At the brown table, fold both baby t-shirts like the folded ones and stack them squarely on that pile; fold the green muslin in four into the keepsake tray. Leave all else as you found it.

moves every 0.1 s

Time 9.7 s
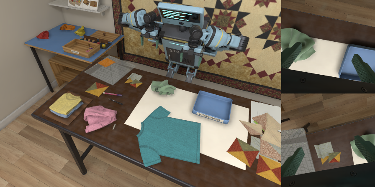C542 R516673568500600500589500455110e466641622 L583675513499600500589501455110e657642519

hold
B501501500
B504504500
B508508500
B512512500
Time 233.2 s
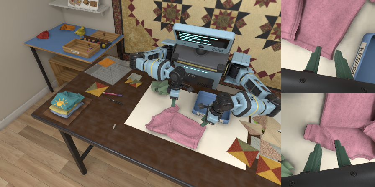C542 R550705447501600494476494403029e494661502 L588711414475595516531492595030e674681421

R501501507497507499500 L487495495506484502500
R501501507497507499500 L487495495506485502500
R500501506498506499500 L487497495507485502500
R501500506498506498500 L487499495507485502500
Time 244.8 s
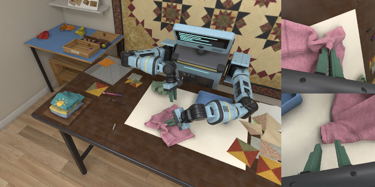C542 R554713463517592466429488431029e478668520 L537710411437573525461442572005e643687422

L502507494510487497500
L502507494510488497500
L503507495510488497500
L503507496509488497500
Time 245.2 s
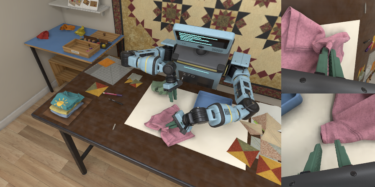C542 R554713463517592466429488431029e478668520 L539713409435572524447434553005e645689422

L503506496508489498500
L503506496508489498500
L503507497509490497500
L502507498509490497500
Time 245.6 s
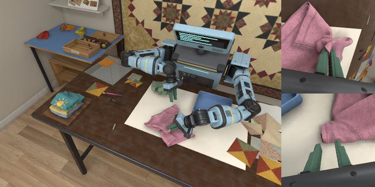C542 R554713463517592466429488431029e478668520 L540716407433571522437430534005e648690421

L503507498507491498500
L502505499504495499500
L501502499
hold
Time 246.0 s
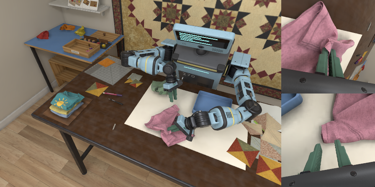C542 R554713463517592466429488431029e478668520 L541718407433571522433429524005e649691421

hold
hold
R500499499500502499500 L500500500500500500510
R500497499502504499500 L500500499500500500520
R500496499503506499500
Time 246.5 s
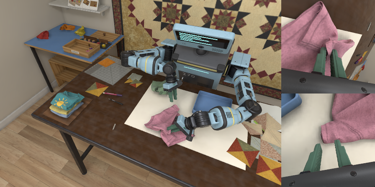C542 R554712462517593467427489433029e478668520 L541718406433571522433429524019e649691421

R500495498503507499500 L500499500500500500509
R500495498503508498500 L501497500
R501493497503510498500 L503495498
R501492496503512498500 L506492497499501500500
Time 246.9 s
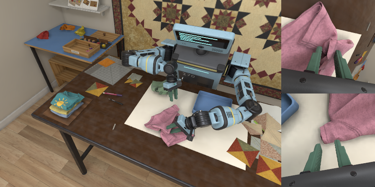C542 R554710461515594469418494443029e480666518 L541717406433571522433429524028e649690421

R502491494503514497500e506490494 L510488496
R503490493504515497500e507488493 L513485494499501500500
R503490493504515497500 L515484493498501501504
R503493492504516497500 L516485493498502501500
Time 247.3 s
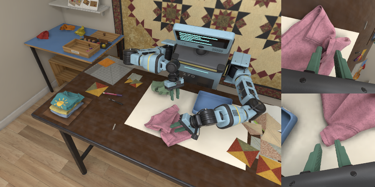C542 R555706459513595472407501462029e483662515 L547711404433571521434429526028e654688420

R503494490503515497500 L516485493498502500505
R504495488503514497500 L517487494498502500500
R505495487503514497500 L519487493498503501500
R506496486502514498500 L522486492497503501500
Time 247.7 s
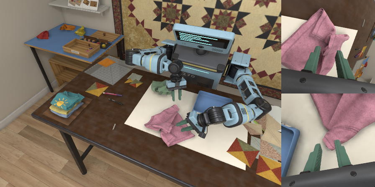C542 R557703453511596474401507484029e487659510 L555705401433571521436430531033e659685420

R506496485502514498500 L523487492496503501504e518491499
R506496483502514498500 L524487492496503501500
R506496482502514498500 L525488492496504501500
R506497482502514498500 L525489492495504501500
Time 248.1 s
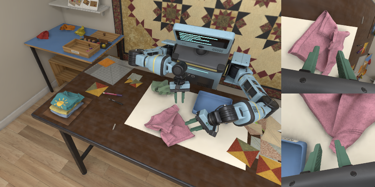C542 R560702446508597475401510506029e493657504 L565699398433571520439431538037e668682420

R507498481502515497500 L524489492495504500503
R507499481502515497500 L523490492496503500500
R507499481502515498500 L522492492496503501500
R507500480502516498500 L522494492496504501500
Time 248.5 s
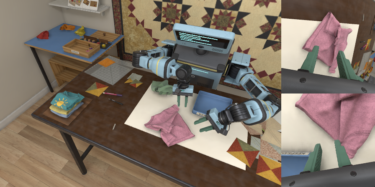C542 R563701438507597477405513529029e500656499 L576694395433572518441433546040e675681421

R507501478502517497500 L522494492495504500500
R507502477503517497500 L522494492495504500500
R507503476503517497500 L522495492495504500503
R508503476502517497500 L521495491495504501500
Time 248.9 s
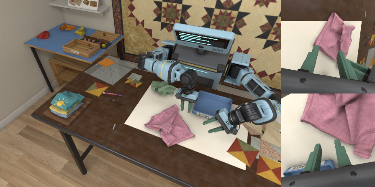C542 R566702428505598481417515553029e509657492 L586692391434573517445437555041e681680422

R508504476502517498500 L520495492495504501504
R507504477502517498500 L519496493495504500500
R506505478501516498500 L518497493495504500500
R505505480501513499500 L516498493495503500500
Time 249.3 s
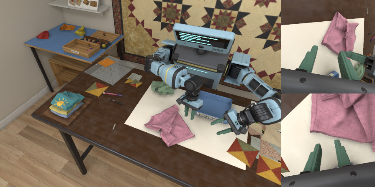C542 R569704417504598483434515573029e519658487 L595690388435574515449442563045e686680423

R505506482501512499500 L514499494495503500500
R505507484501512499500 L513498495495504500500
R504509485501511499500 L512498495496504500504
R504511485501510499500 L511499496496503500500
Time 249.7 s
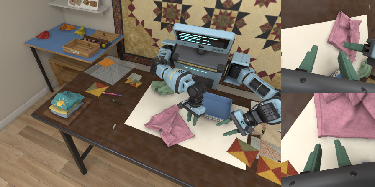C542 R572707410502599485448514584029e529660483 L601689386435575513452446570048e689680424

R504511487501508499500 L509500496496503499500
R503506493501505499500 L506500497497502499500
R500502498500502500500e502513496
Re498518496
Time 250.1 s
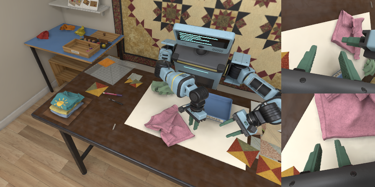C542 R573710407502599486456513589029e533664481 L603689385436576512454450573049e690679425

Re499516497 Le500500500
Re501515497 Le500502500
Re502514497
R501504497500502500500 L502499500499501500500e501497500
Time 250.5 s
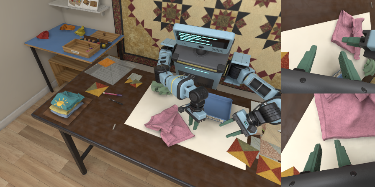C542 R573710406502599485456514589029e533671479 L603689385436576512454450573049e690680425

R502510492501505500500e513508496 L505499498497502500500e503496502
R503509492501504500500 L505499498497502500500e503497501
R502506497500502500500
hold
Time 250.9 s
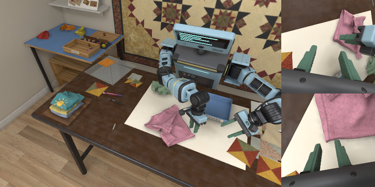C542 R574713404501599486460513591029e538674478 L605689384437577511455452576049e691679425

hold
L500500500
R500504499500500499500
R500510499500501499500
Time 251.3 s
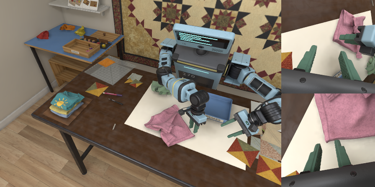C542 R573714404502599486461514591029e537674479 L605689384437577511455452576049e691679425

R500514499501501499500
R500516499500501499500
R501516499500501499500
R500515500500501498500
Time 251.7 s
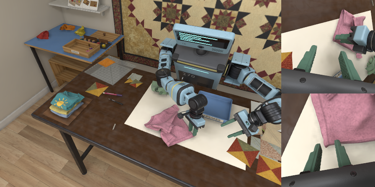C542 R573720404503599486463514592029e536678478 L605689384437577511455452576049e691679425

R500514500500501498500
R500512500500501499500
R501506500
hold
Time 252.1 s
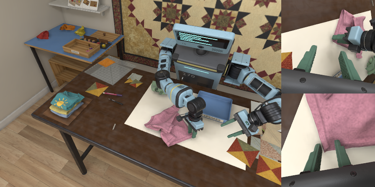C542 R573725404505599486464514592029e535681479 L605689384437577511455452576049e691679425

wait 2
R500502500500500500496
R500502501500500500493
hold
R499502501500500500497
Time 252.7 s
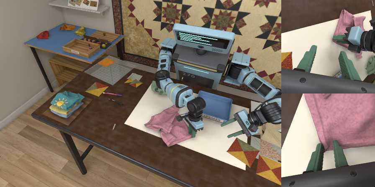C542 R573725404505599486464514592022e535681479 L605689384437577511455452576049e691679425

hold
hold
R499502501500500500497
hold
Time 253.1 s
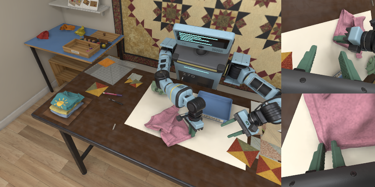C542 R573725404505599486464514592015e534681479 L605689384437577511455452576049e691679425

hold
hold
R500502500500500500497
R499502501
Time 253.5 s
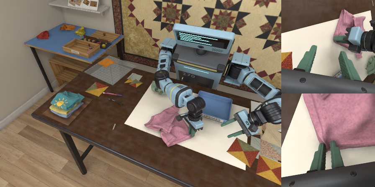C542 R573725404505599486464515592012e534681479 L605689384437577511455452576049e691679425

R499502501500500500494
R499502502500500500494
R499502503
R499502503
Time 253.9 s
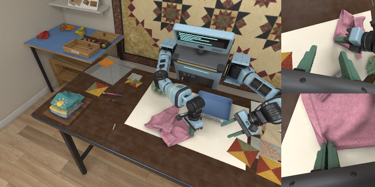C542 R573725405505599486464515592003e532682479 L605689384437577511455452576049e691679425

hold
hold
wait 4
R498497501
R497492501499500500500
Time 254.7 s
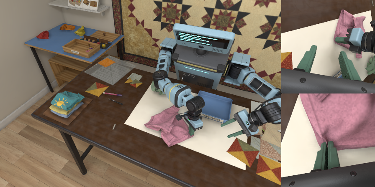C542 R573725406505599486464515592003e532682479 L605689384437577511455452576049e691679425

R497488501498499499500
R498486502
R497485502498498500500
R497485501
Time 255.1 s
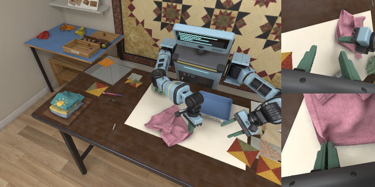C542 R571719406506598483462518591003e529679480 L605689384437577511455452576049e691679425

R496484502498498500500
R496483502497497500500
R495482502497497500500
R494481503497497501500
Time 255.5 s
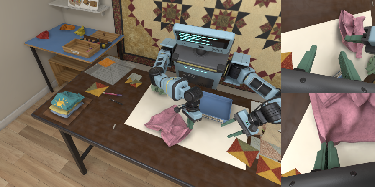C542 R569711407506598480459521589003e525676481 L605689384437577511455452576049e691679425

R494480503496496501500
R493480503496495501500
R492478503495494501500
R491477503495494501500
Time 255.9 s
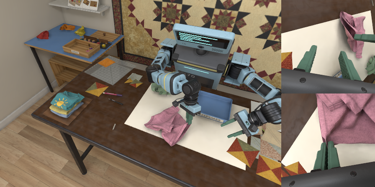C542 R566702408507596474452526584003e520672483 L605689384437577511455452576049e691679425

R491477504495493502500
R491476504494492502500
R490475504493491502500
R488475504494490503500
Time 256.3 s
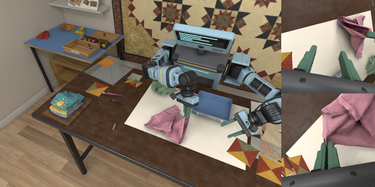C542 R562691410508594465442532574003e515668486 L605689384437577511455452576049e691679425

R488475505494490504500
R489475505493490505500
R488475505493490506500
R488475506493489506500
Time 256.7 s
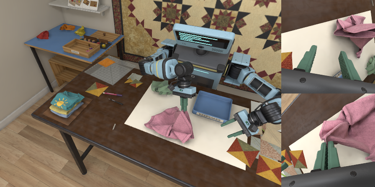C542 R557680412507590457429534561003e509663490 L605689384437577511455452576049e691679425

R489475506494489506500
R489476506494490507500
R489476506494489508500
R489476506494488508500
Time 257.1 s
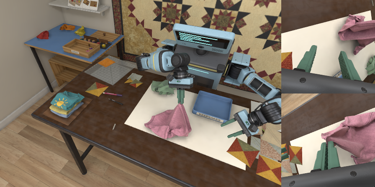C542 R552669415505586449416531544003e505658494 L605689384437577511455452576049e691679425

R489477507494488509500
R488476507493488510500
R489476508494488510500
R489477508494488511500
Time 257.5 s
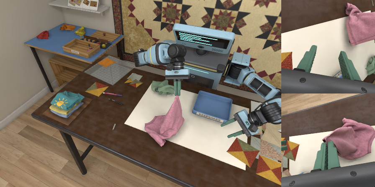C542 R547659418503581442406522525003e501654499 L605689384437577511455452576049e691679425

R489478507494488511500
R489478507494488512500
R489478507495488512500
R490480507495488512500
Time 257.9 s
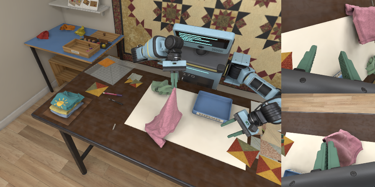C542 R542649421501576435400506505003e498650503 L605689384437577511455452576049e691679425

R490481507495489513500
R490481507496489513500
R491481506496489513500
R492482506496490513500
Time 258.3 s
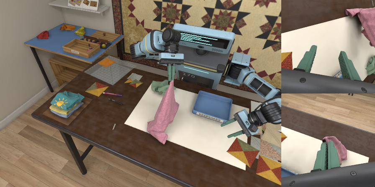C542 R537640424498570429402485488003e495647508 L605689384437577511455452576049e691679425

R493484505497490513500
R493484505497490513500
R493485505497491513500
R493485506498491513500
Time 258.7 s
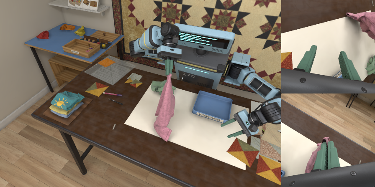C542 R534633426495566425410465475003e494644511 L605689384437577511455452576049e691679425

R494485506498492513500
R494486505498492513500
R494488504499492513500
R494488504499493513500
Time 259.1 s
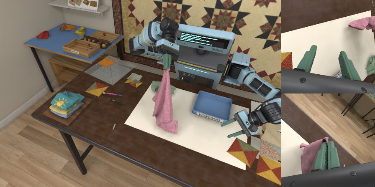C542 R531627428492562422422447465003e494641514 L605689384437577511455452576049e691679425

R495489504499494512500
R495489505500494512500
R496489504500494512500
R496491504500494511500
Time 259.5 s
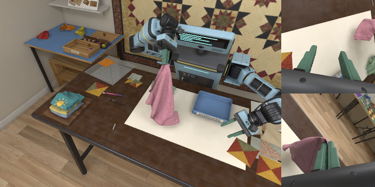C542 R529622430488560421437433459003e494639516 L605689384437577511455452576049e691679425

R496492504500494511500
R497492504500494511500
R498492503500495510500
R498493502500496509500
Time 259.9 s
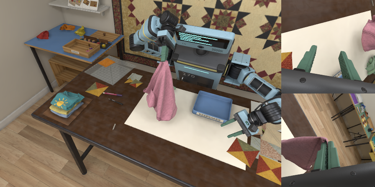C542 R527619432485557419453424455003e494637517 L605689384437577511455452576049e691679425

R497494502501496508500
R498494503501496507500
R499497502500498505500
hold
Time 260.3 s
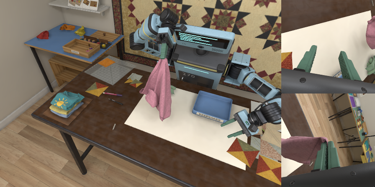C542 R527616433483556419464420452003e494635518 L605689384437577511455452576049e691679425

hold
hold
hold
hold
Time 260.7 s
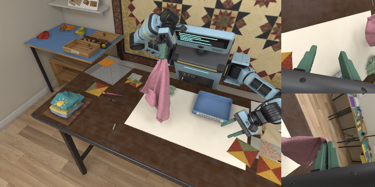C542 R527616433483556419464420452003e494636518 L605689384437577511455452576049e691679425

hold
hold
hold
hold
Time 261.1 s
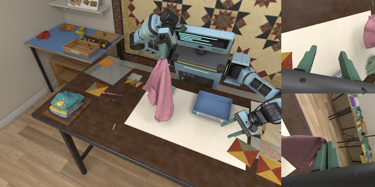C542 R527616433483556419464420452003e494636518 L605689384437577511455452576049e691679425

hold
hold
hold
hold
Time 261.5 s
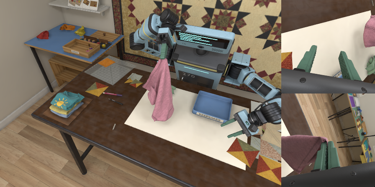C542 R527616433483556419464420452003e494636518 L605689384437577511455452576049e691679425

R500499500
hold
hold
hold
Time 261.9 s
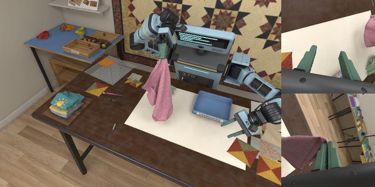C542 R527616433483556419464420452003e495635518 L605689384437577511455452576049e691679425

hold
hold
hold
hold
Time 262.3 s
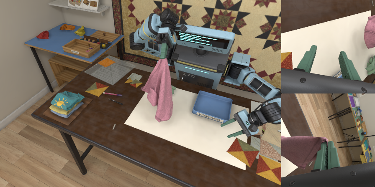C542 R527616433483556419464420452003e495635518 L605689384437577511455452576049e691679425

hold
hold
hold
hold
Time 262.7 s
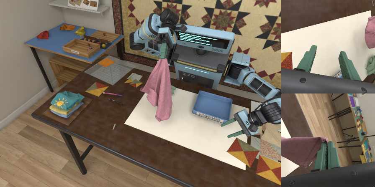C542 R527616433483556419464420452003e495635518 L605689384437577511455452576049e691679425

hold
hold
hold
hold
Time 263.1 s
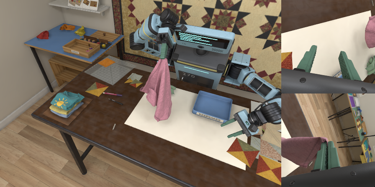C542 R527616433483556419464420452003e495635518 L605689384437577511455452576049e691679425

hold
hold
hold
hold
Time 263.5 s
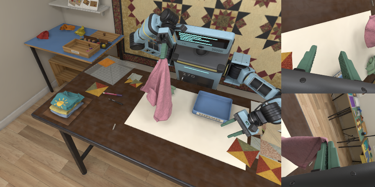C542 R527616433483556419464420452003e495635518 L605689384437577511455452576049e691679425

hold
hold
hold
hold
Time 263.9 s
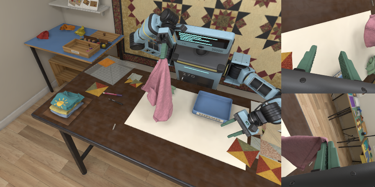C542 R527616433483556419464420452003e495635518 L605689384437577511455452576049e691679425

hold
hold
hold
hold
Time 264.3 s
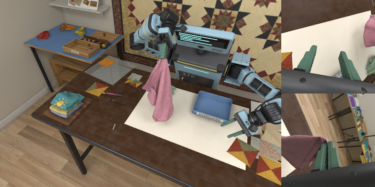C542 R527616433483556419464420452003e495635518 L605689384437577511455452576049e691679425

R500500500499504493500 L498496502498503501500
R500500500497509487500 L496492505497505503500
R500500500496511485500 L495490506497506503500
R500500500496511485500 L495490506497506503500
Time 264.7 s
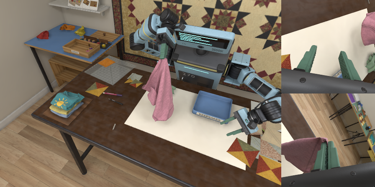C542 R526616433483556419447426460003e495636518 L604686386435575512462454580049e691678425

R500500500496510485500 L495490506497506503500
R500500500496510485500 L496491506497506503500
R500500500497510485500 L495491506497505503500
R501500500497510485500 L495491506497505503500
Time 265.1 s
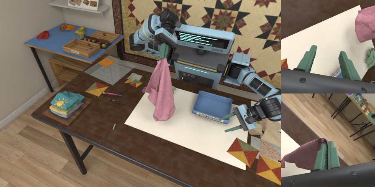C542 R526616433483556419425439473003e494637517 L601682388433573514471456585049e690678425

R501500500496511485500 L495491506497506503500
R500500500496511485500 L495492506497506503500
R500500500497510485500 L495492506496505503500
R500500500497510486500 L495491506496505503500
